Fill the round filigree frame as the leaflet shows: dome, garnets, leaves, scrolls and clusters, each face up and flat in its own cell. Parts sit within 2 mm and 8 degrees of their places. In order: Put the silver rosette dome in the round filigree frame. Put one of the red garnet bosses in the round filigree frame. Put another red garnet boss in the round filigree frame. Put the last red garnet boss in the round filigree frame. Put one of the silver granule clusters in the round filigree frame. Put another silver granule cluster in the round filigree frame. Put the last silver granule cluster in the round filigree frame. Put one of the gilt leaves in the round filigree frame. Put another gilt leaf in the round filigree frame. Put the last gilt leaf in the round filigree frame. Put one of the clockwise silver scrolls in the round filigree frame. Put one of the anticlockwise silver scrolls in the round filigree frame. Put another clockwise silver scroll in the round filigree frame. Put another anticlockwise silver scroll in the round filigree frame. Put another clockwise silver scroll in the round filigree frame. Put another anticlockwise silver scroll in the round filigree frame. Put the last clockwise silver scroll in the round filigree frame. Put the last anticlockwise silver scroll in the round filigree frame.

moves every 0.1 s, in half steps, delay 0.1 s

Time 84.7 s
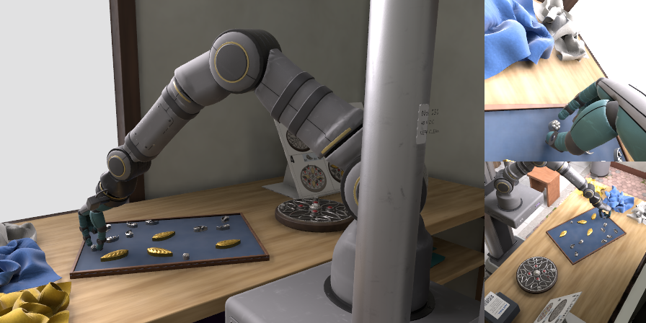C512 R425588456498600501418498558012t513522604i513556606m505537562e504497409

hold
hold
Rt500504500i500493500
hold
Rt500504500i501493499
Rt500504500
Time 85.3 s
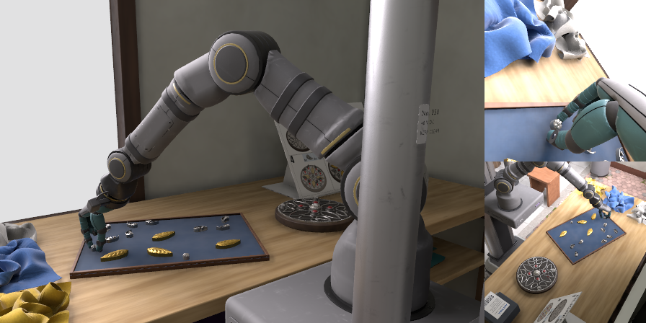C512 R425589457498600501418498558007t513525604i513552606m505537562e503497410

R502496501t500504500
R502488501t500501500i500498500
R503472503500502500500m500500499
R509450504500508500500t500501499i500496499m500500498
R530438512500514500500t501503499i501496499
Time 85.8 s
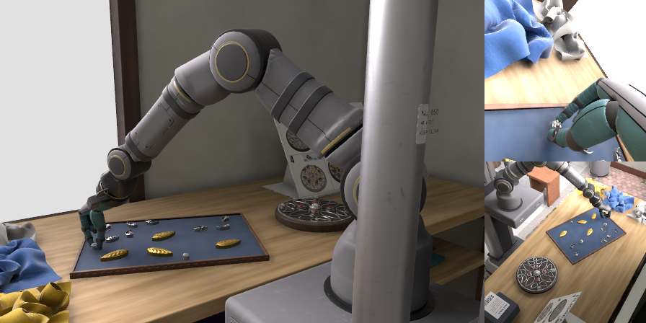C512 R425587457498600501419498558005t513526605i513549606m505537562e504496409

R560434522500522500500m500500498
R594446533500528500500
R621464542500532500500
R636480548500532500500t500503499
R644492549500534500500
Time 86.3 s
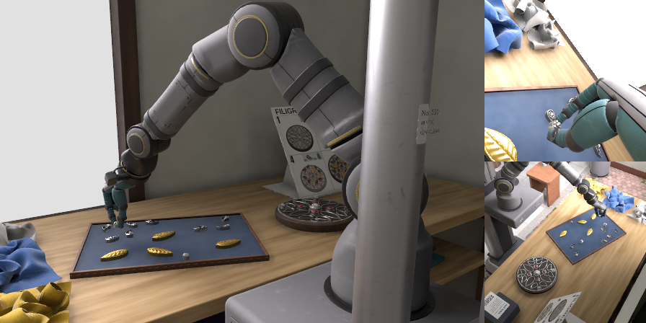C512 R439577461498600502428497570004t513526604i514548605m505537560e510488404

R645496552500534500500
R648500551499534497500
R648500551499534497500
R648500551499534497500
R648500551500534500500
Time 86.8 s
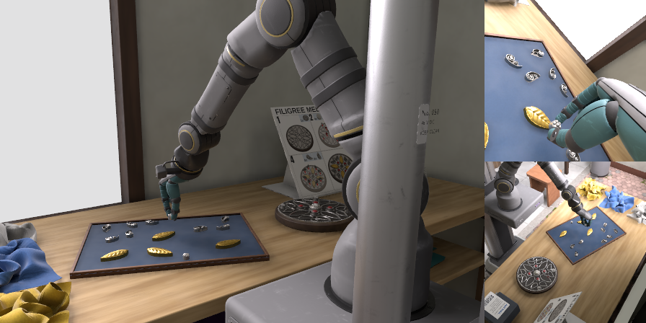C512 R466576471498600502445498584004t513526604i514548605m505537560e520481402

R645500552500534500500
R647500552500534500500
R645500552498534499500
R648500551498534499500
R646500550498534499500
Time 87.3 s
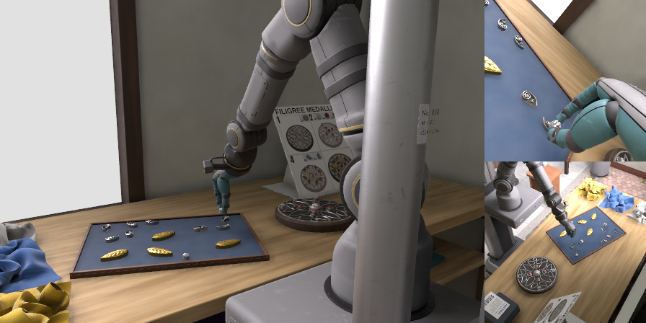C512 R493576480498600502465498594004t513526604i514548605m505537560e529477403

R646500550500534500500
R645500552501534498500
R645500552501534498500
R647500552501534498500
R647500552500534500500
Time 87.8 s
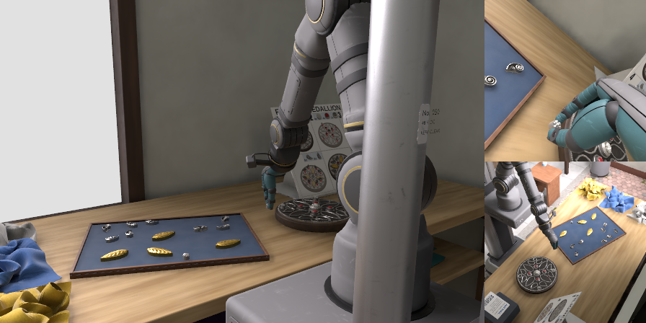C512 R521576490499600502487498599004t513526604i514548605m505537560e537476407

R647500552500534500500
R648500551500534500500
R648500551500534500500
R644502549500532500500
R639504547500532500500
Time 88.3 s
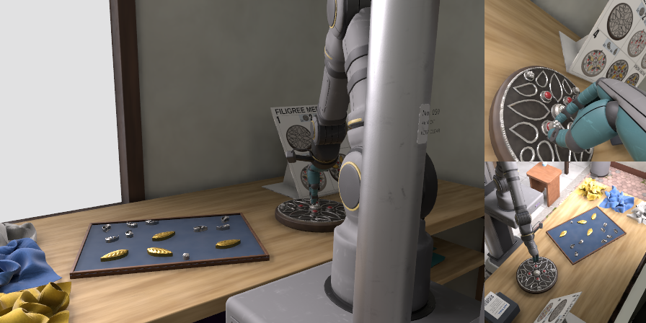C512 R548576499499600502509498600004t513526604i514548605m505537560e545477413

R623512543501528498500
R601522534501524498500
R570528524501518498500
R540530514
R519522507
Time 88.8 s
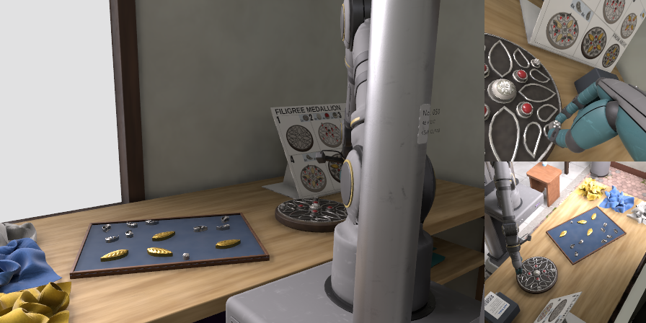C512 R568579506500600502525498597004t513526604i514548605m505537560e552481421

R506514502
hold
hold
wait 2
R500500500
hold
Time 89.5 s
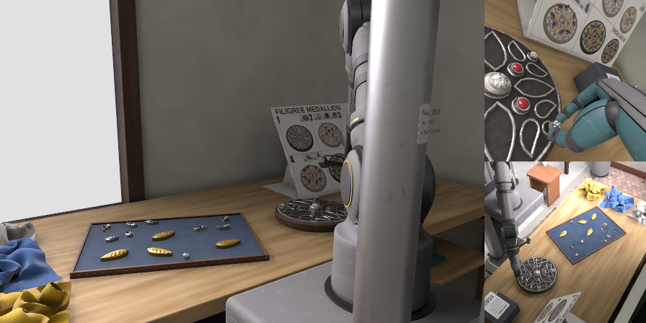C512 R570582507500600502526498596004t513526604i514548605m505537560e552483423

R499506502
R499512504
R499518504
R499518504
hold
hold
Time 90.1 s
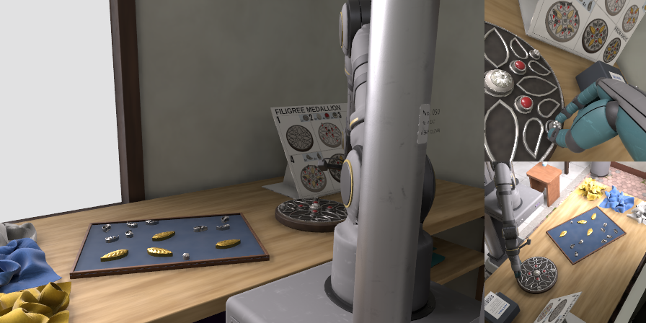C512 R570584507500600502526498596004t513526604i514548605m505537560e552484425

hold
hold
hold
hold
R500502500
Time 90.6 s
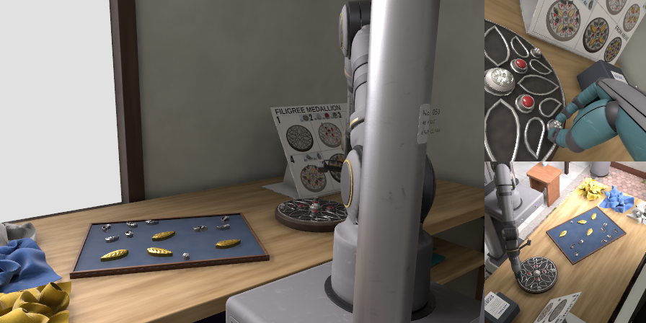C512 R570585507500600502526498596003t513527604i514548605m505537560e552484425

R498502499
hold
R498502499
hold
hold
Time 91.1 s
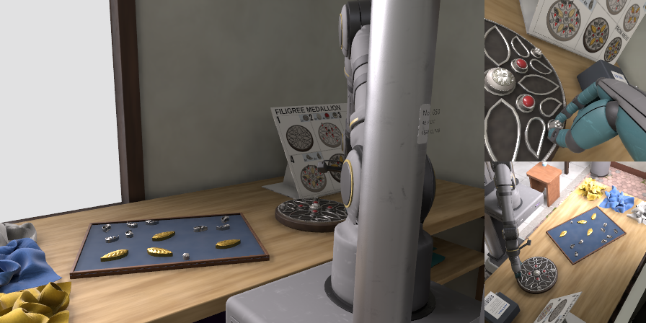C512 R570585507500600502526498596004t513527604i514549605m505537560e552484425

hold
R500502500
hold
hold
hold
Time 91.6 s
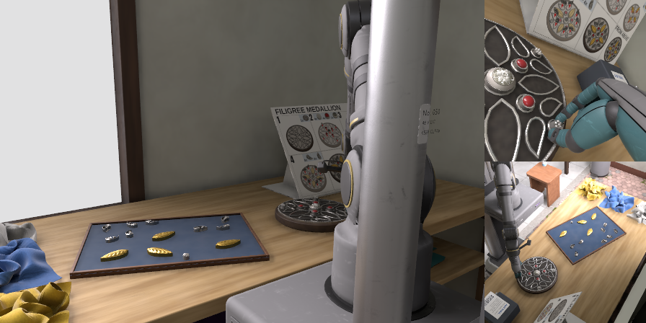C512 R570585507500600502526498596004t513527604i514549605m505537560e552484425

R501502503
hold
hold
hold
Rt501502500
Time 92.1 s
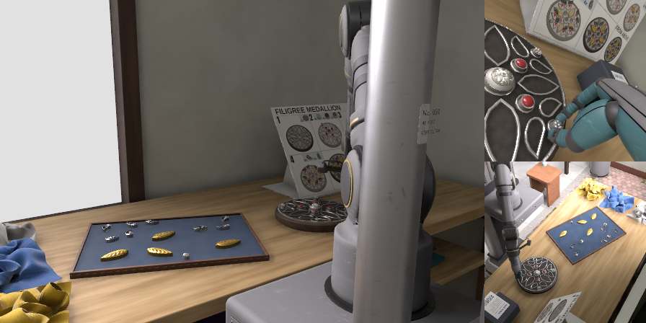C512 R570585507500600502526498596004t513527604i514548605m505537560e552484425

Rt500501500i500499500
Rt500499500i500501500
hold
Rt500498500i500502500
R500500500t500497500i500503500
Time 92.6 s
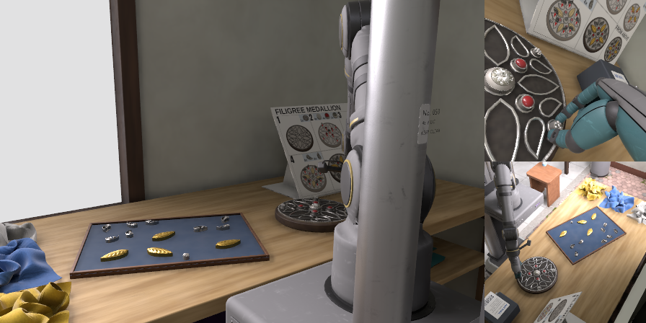C512 R570585507500600502526498596005t513525604i514549605m505537560e552484426

Rt500496500i499504500
Rt500496500i499504500
Rt500496500
Ri500501500
hold
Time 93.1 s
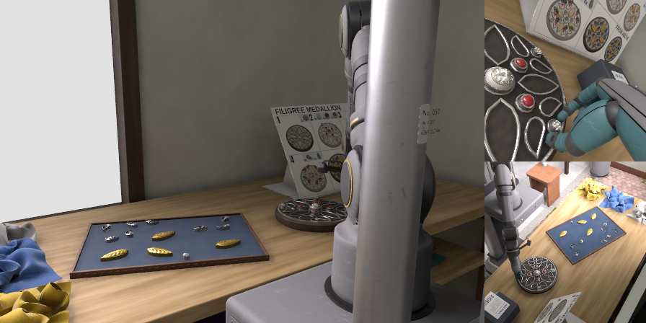C512 R570585507500600502526498596012t512521604i513554605m505537560e552484426

R500492500
R498482499t500501500
R493468497500494500500i500502500m500500501
R482458491500484500500t500502500
R464458477500472500500t500502500m500500502
R442464462500462500500
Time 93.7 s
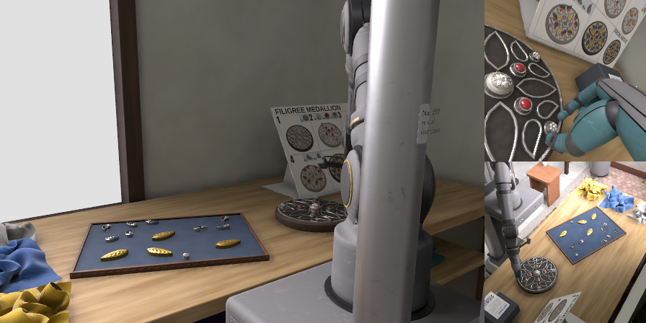C512 R569581507500600502524498597012t512521604i513555605m506537560e553482423

R423474450500454500500
R410484445500450500500m500500501
R405492441500448500500
R403496440500446500500
R403498440500446500500
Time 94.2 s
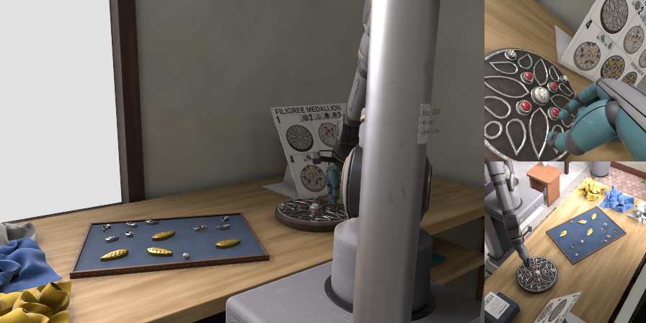C512 R556577498500600502497498600011t513523604i513556605m506537562e560478413

R402500439499446502500
R402500439499446502500
R402500439499446502500
R402498439499446502500
R402498439499446502500
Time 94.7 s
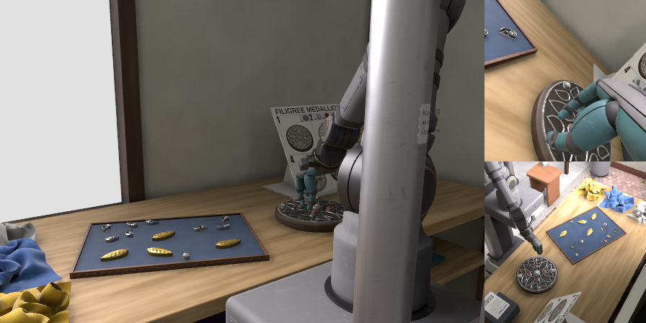C512 R538577486499600502463498593011t513523604i513556605m506537562e567477407

R402500439499446502500
R402500439499448502500
R402500439499448502500
R402500439500448500500
R403500440500446500500
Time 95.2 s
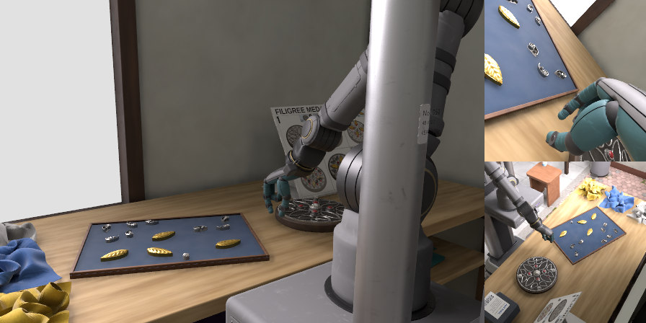C512 R519577475498600502433498574011t513523604i513556605m506537562e571479407

R403500440500446500500
R404500438499446502500
R404500438499448502500
R404500438497448501500
R402500439498448499500
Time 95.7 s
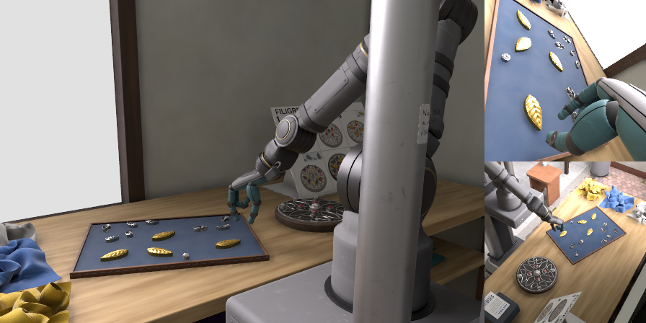C512 R501577463498600501412498547011t513523604i513556605m506537562e572481413

R402500439498446499500
R403504440500448500500
R409514442500448500500
R419524448499452502500
R438536460499458502500
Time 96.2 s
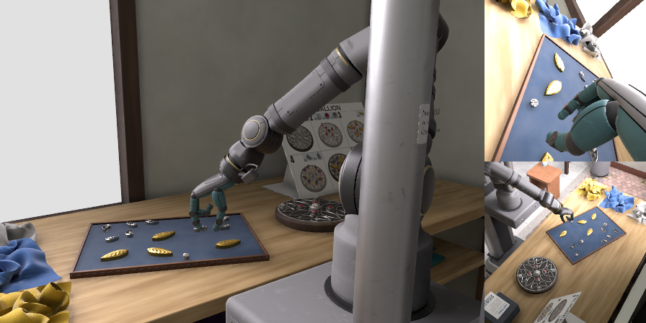C512 R482577451498600500401498515011t513523604i513556605m506537562e567485423

R458542475499466502500
R477540487500478500500
R490534494
R497522497500494500500
hold
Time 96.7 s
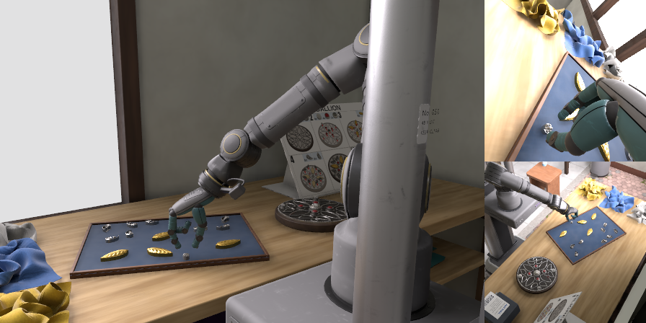C512 R474584446498600500400498493011t513523604i513556605m506537562e562492433

hold
hold
hold
R499506502
R499514502
R500518504
